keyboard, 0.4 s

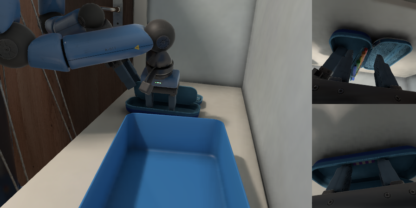R 27 293 724, 7 95 30, -98 1 21, 52. L -60 240 806, 56 82 -12, 22 -1 97, 44. Base. Camera 317, 2 36 93, 100 -4 0

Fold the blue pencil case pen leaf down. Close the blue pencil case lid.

R> a8 r50 s10 k1 e7 x32
